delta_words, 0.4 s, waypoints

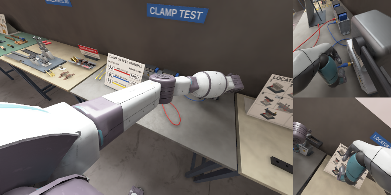R 686 369 277, 13 96 27, 43 -30 85, 11, tips 24 36 134, 26 81 135, 9 55 93. L 463 638 561, 32 93 17, 90 -25 -37, 10, tips 24 -37 133, 26 -80 135, 9 -54 93. Base. Head 26 49. Camera 678, 0 75 66, 100 0 0

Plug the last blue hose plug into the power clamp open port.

Rt500499500i500500500m500500500 L right 0 close 6t500496500i500505500m500500500
